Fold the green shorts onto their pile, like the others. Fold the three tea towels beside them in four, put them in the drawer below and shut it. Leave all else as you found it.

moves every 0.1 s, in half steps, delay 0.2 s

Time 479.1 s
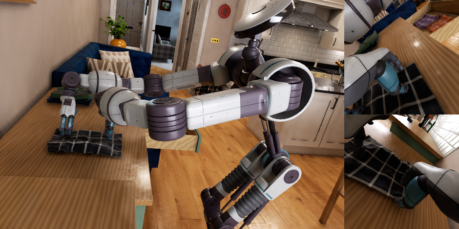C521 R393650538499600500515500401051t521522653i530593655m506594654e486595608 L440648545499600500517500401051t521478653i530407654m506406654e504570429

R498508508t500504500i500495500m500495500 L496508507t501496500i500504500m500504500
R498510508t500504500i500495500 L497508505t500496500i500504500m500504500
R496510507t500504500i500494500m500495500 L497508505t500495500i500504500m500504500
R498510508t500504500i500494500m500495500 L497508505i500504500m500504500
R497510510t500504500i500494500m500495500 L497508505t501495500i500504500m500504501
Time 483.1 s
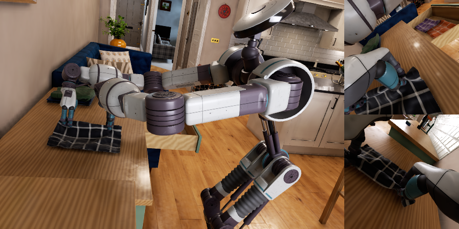C521 R393638540500600500515500401000t524553653i529572653m504561654e485591611 L439636547500600500516500401000t521459652i530442654m510441653e503565429

R499490497 L499490497
hold
hold
hold
R500492496498500499500 L500492496498500499500
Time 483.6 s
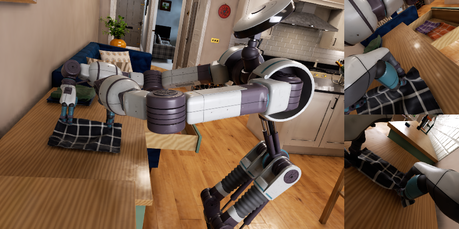C521 R393636540500600500515500401000t524553653i529572653m504561654e484590611 L439633546500600501516501401000t521459652i530442654m510441653e503564428

R501482489 L500482491
R504468484496500500500 L503468486497500501500
R505458480494500499500 L505460480496500500500
R506448474494500499500 L506450474494500499500
R505444469492500498500 L505446469e509460478
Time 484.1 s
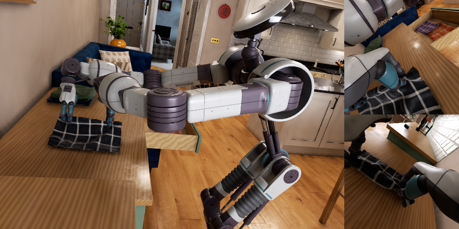C521 R394631537501600498515498401000t524553653i529572653m504561654e484589611 L440629544500600499516499401000t521459652i530442654m510441653e504560426

R505446464492500498500 L505446464496500500500
R505448462491502500500 L505448462494500499500
R507452459491500500500e493488492 L507452463495500497500
R506456461492500498500 L506454461495500497500
R507458459492500498500 L506460461494500499500
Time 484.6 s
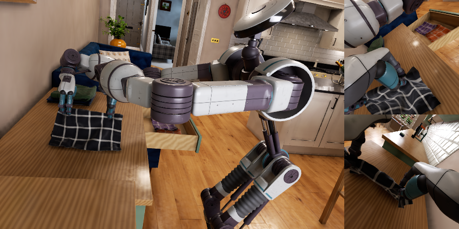C521 R395617528501600491514491401000t524553653i529572653m504561654e482585608 L441615535500600494517494402000t521459652i530442654m510441653e507551419

R508464457489500499500 L506464456492500498500e513466479
R508466457487500498500 L506466456490500497500e515466479
R507468454486500497500 L507468454490500497500e514470480
R506468452484500496500 L508470453490500497500e514472480
R509474451484500496500 L509472451490500497500e514476480
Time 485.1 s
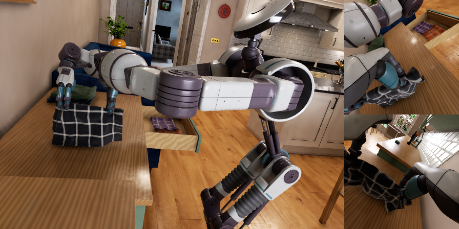C521 R397607517503598482514482403000t524553653i529572653m504561654e481584603 L443605523502599488516488402000t521459652i530442654m510441653e511543413

R508474448485500499500 L508472448490500497500e518474478
R509474446485500499500 L507472445490500497500
R510476445485500499500 L509476442490500497500
R511480443486500497500 L510478440489500499500
R509480437486500497500 L511480438489500499500e525476472
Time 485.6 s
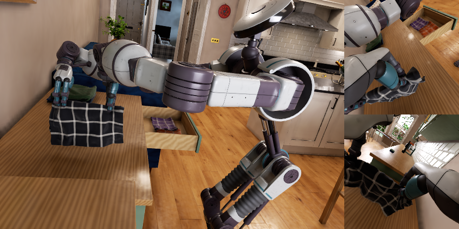C521 R399599503505595469514468406000t524553653i529572653m504561654e480585597 L445597509503598480516480403000t521459652i530442654m510441653e516537407

R509482437484500496500 L511482438490500497500
R511488443486500497500 L509486442490500497500
R509492451487500498500 L508490448492500498500
R505494462491500500500 L506494461492500498500
R503496472493502501500 L505496473
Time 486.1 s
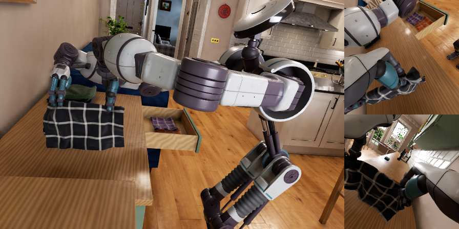C521 R402595486507590457513457411000t524553653i529572653m504561654e481588588 L448593493504596472516472405000t521459652i530442654m510441653e522534400

R503498486 L502498487
R502502496498500499500
R499500502 L500500500498500499500
hold
hold
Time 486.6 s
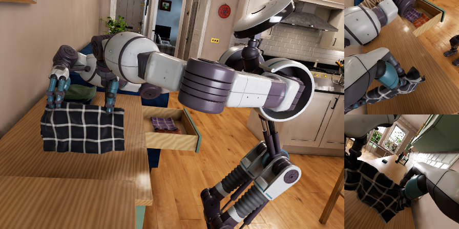C521 R403594481507588453513453413000t524553653i529572653m504561654e481589586 L449592488505595469516469406000t521459652i530442654m510441653e523533399

hold
hold
hold
hold
hold
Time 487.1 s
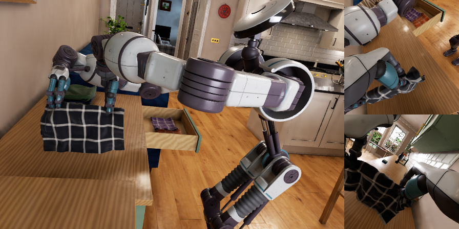C521 R403594481507588453513453413000t524553653i529572653m504561654e481589586 L449592488505595469516468406000t521459652i530442654m510441653e523533399

hold
hold
hold
hold
hold
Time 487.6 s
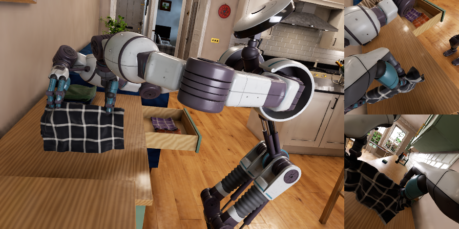C521 R403594482507588453513453413000t524553653i529572653m504561654e481589586 L449592488505595469516468406000t521459652i530442654m510441653e523533399

hold
hold
R500506500e499498506 L499506502
R499516502 L499514502
R497526505 L499526506e496508503
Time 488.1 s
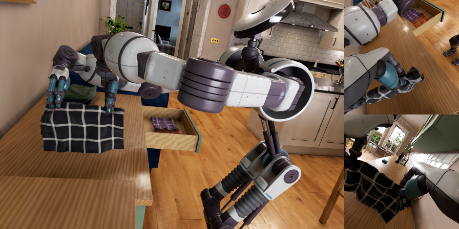C521 R403594481507588453513453413000t524553653i529572653m504561654e481589586 L449592488505595469516468406000t521459652i530442654m510441653e523533399

R496530507 L498532508502500501500e496508503
R495528513 L497530514
R497526519 L498526517
R495518527 L496518525
R495512533 L495512533
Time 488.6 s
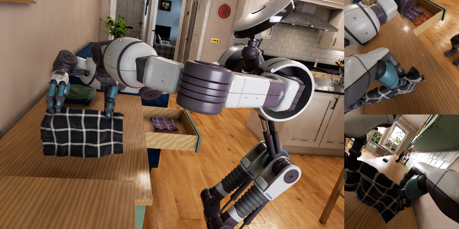C521 R402601484507588453513453413000t524553653i529572653m504561654e482592588 L449599490505595470516469406000t521459652i530442654m510441653e522536400

R493508541502500501500 L493508541
R493508546 L493508546e477498529
R492506547 L493506546e476496530
R493508546 L495506546e475500532
R494508544 L494506544e479502528
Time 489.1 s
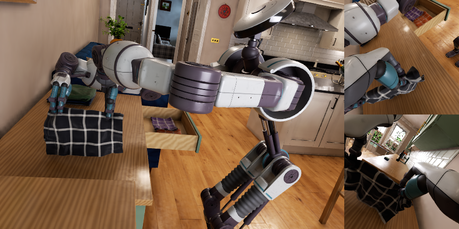C521 R400604494507588454513453412000t524553653i529572653m504561654e483593594 L447602500505595469516469406000t521459652i530442654m510441653e516536407

R493506541 L492506543e478500531
R493506541 L493508541e478502531
R492508543 L495508542e482502527
R493506541 L493504541e480502530
R494504539 L494504539e484498528
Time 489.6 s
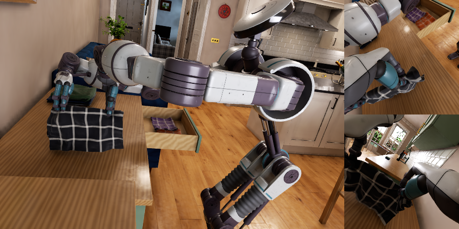C521 R399606505507588454513453412000t524553653i529572653m504561654e484594600 L445604511505595469516469406000t521459652i530442654m510441653e510537415

R495508538 L495508536
R493502532 L495504531
R495506522 L496506525
R497502514 L498502517
R498500508 L498500508
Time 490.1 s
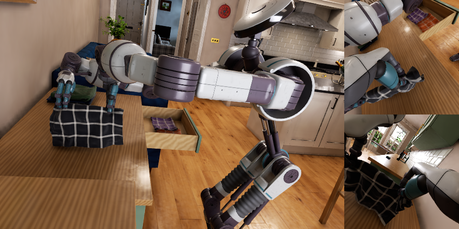C521 R397607515507588454513453413000t524553653i529572653m504561654e485594604 L443605522505595469516469406000t521459652i530442654m510441653e506537422

hold
hold
R500500500
hold
hold
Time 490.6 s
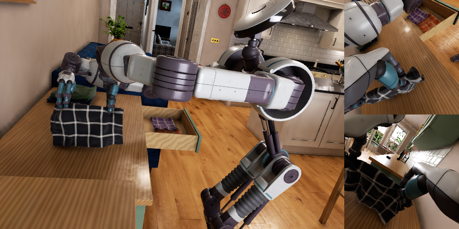C521 R397607516507588454513453412000t524553653i529572653m504561654e485594604 L443605523505595469516469406000t521459652i530442654m510441653e505538423

hold
hold
R500504504 L500502504
R499508511 L499508511
R495514518 L498514517
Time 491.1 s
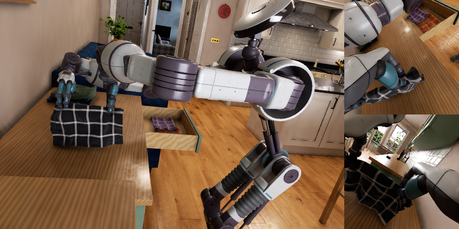C521 R397608516507589454513453412000t524553653i529572653m504561654e485594605 L443605523505595470516469406000t521459652i530442654m510441653e505538423

R495518524498500499500 L495518522
R495520529 L495518529501500498500
R495518533 L495518533e487502527
R494514535 L495514536e485500530
R495512538 L495512538
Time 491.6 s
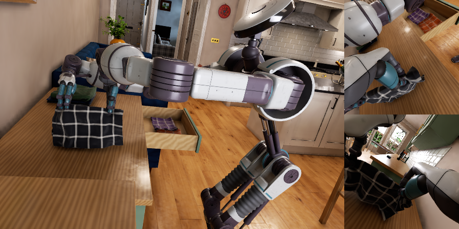C521 R395612523507588453513453413000t524553653i529572653m504561654e486595607 L442610529506595470515469406000t521459652i530442654m510441653e502540428

R495510538 L496512538
R492510538 L494510539
R491510540e502492519 L494510539
R494508539e501490521 L494508539
R495504538 L495506538
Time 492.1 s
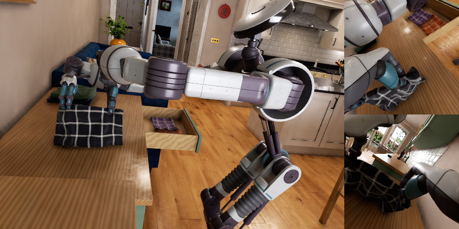C521 R394615532507588453513453413000t524553653i529572653m504561654e486595611 L441612538506595470515469406000t521459652i530442654m510441653e498542437

R495502533 L495502533
R495502524 L496502525
R496502516 L496500516
R498500508 L498500508
L501500503
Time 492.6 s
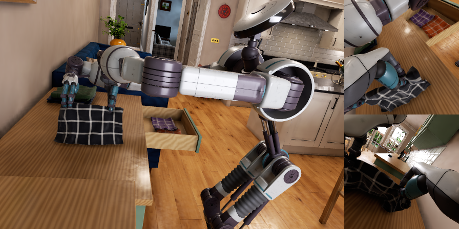C521 R393616540507588453513453413000t524553653i529572653m504561654e487594614 L439614547506595470515469406000t521459652i530442654m510441653e496543444

hold
hold
hold
hold
R504500504 L506500505e499492502
R511500510 L511500510
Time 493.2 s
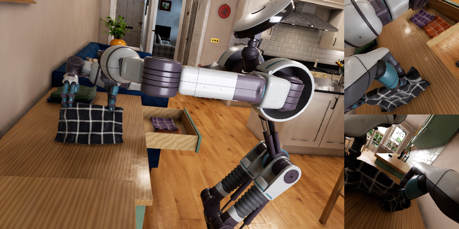C521 R392616541507588453513453413000t524553653i529572653m504561654e487593614 L439614547506595470515469406000t521459652i530442654m510441653e496543444

R518500518 L518498518
R522498522499500502500 L522498522
R525500530 L526500529
R526502533 L527502531
R522500536 L523500534499500502500
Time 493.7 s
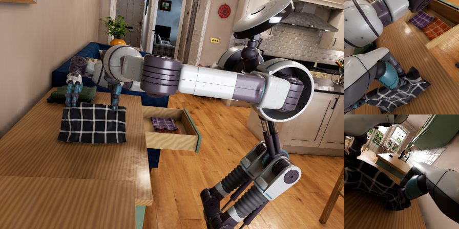C521 R397616545506588453513453413000t524553653i529572653m504561654e490598621 L444613552505595470515470406000t521459652i530442654m510441653e495541446

R520502535 L518500536e495490524
R515502537 L517502538e493494528
R512504538 L514506539e493496532
R511512541 L512510539
R506508541 L506508541
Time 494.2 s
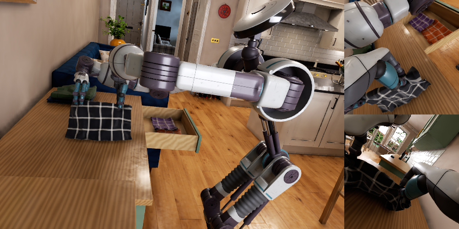C521 R402617555506588453513453413000t524553653i529572653m504561654e495601629 L449614562505595469516469406000t521459652i530442654m510441653e494540452

R505516538 L508514538
R503510533 L503510533
R500506527 L501506525
R500506518 L502506519
L500502509
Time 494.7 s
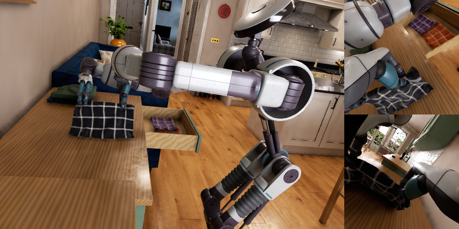C521 R403619564507588453513453413000t524553653i529572653m504561654e498601633 L450617571505595469516469406000t521459652i530442654m510441653e492542460

hold
hold
R500500500
hold
hold
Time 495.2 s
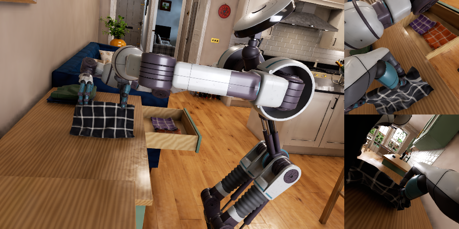C521 R403619565507588453513453413000t524553653i529572653m504561654e498601634 L450617572505595470516469406000t521459652i530442654m510441653e492542461

R497490501504500500500 L497492501504500500500
R493478501511500501500 L495480502509500500500
R488464501517500502500 L490468502514498503500e504496475
R487458503523500503500e479456507 L487460503519498503500e505498471
R485452504527500505500 L482454504523500503500e507508463
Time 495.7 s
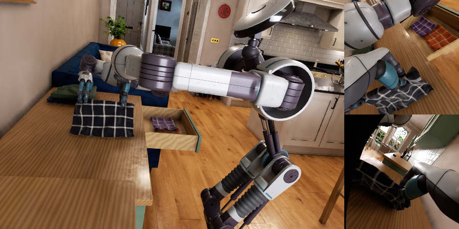C521 R402616566506591459514459410000t524553653i529572653m504561654e496597634 L449613573504597475516475405000t521459652i530442654m510441653e492542458

R479448507530502506500 L477452506527500505500e509514460
R477462506531502505500 L479464507530500504500e508526462
R476468508532500503500 L477472506530500504500
R476476508534500504500 L476478508531500505500
R473480509533500505500 L473482509533498505500
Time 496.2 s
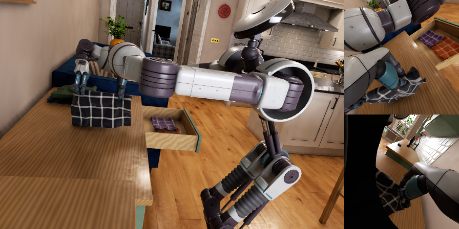C521 R397605569503599485514485402000t524553653i529572653m504561654e489583632 L443603576501600499516499401000t521459652i530442654m510441653e494547449

R473486509533500505500 L475488510533500505500
R475486510533500505500 L474490512531500505500
R475490510529500505500 L475494510529500505500
R477494511524500505500 L477498511527498505500e510548489
R482498509521500504500 L482500509521498504500e510540494
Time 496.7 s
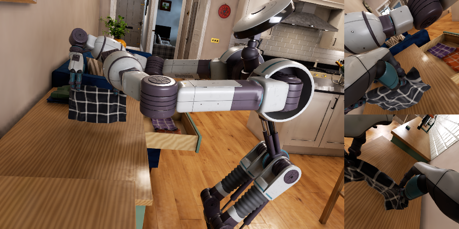C521 R390601573498599514515514402000t524553653i529572653m504561654e483571625 L436599579496596526516527405000t521459652i530442654m510441653e497562443

R487496507514500503500 L488500505514500503500e505528498
R495500502508500502500 Le503520499
L497502501
R500498500 L499500502
hold
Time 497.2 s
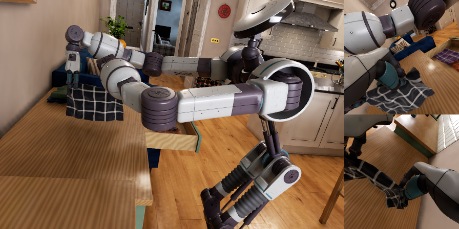C521 R387601574496597524514525404000t524553653i529572653m504561654e481567622 L434599581494593537515537408000t521459652i530442654m510441653e498568442

hold
hold
hold
hold
R501500498
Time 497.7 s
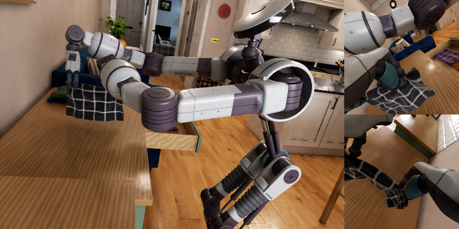C521 R387601575496597524514525404000t524553653i529572653m504561654e481567622 L433599581494593537516537408000t521459652i530442654m510441653e498568442

hold
hold
R498500499
hold
hold
hold
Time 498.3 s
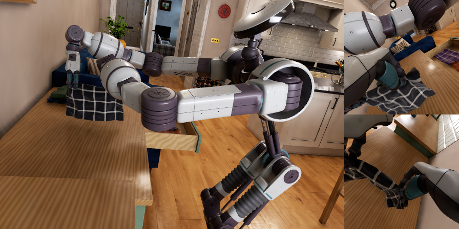C521 R387601574496597524514525404000t524553653i529572653m504561654e481567621 L433599581494593537516537408000t521459652i530442654m510441653e498568442

hold
hold
hold
hold
hold
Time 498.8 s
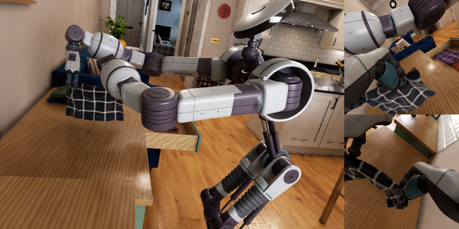C521 R387601574496597524514525404000t524553653i529572653m504561654e481567621 L433599581494593537516537408000t521459652i530442654m510441653e498568442

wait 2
R500508500498500499500 L503508499
R501516498496500500500 L501516498
R500528496494500499500 L501528494
R501532494489500499500 L502532492502500501500
R502534487487500498500 L503534486
R501530485487500498500 L505532482e511516483
R503524477 L505522476
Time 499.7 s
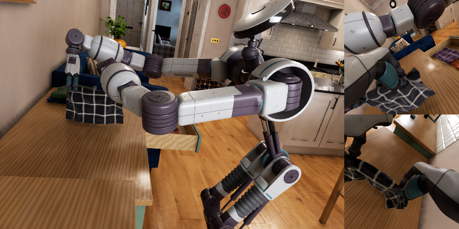C521 R387608573497598517514517403000t524553653i529572653m504561654e482572622 L434606579494593537515538409000t521459652i530442654m510441653e500573441

R505518471 L506518470
R507512463 L507514463
R508510457 L507510459
R507508454498500499500 L507508454
R508508453e497506487 L508508453e520504461
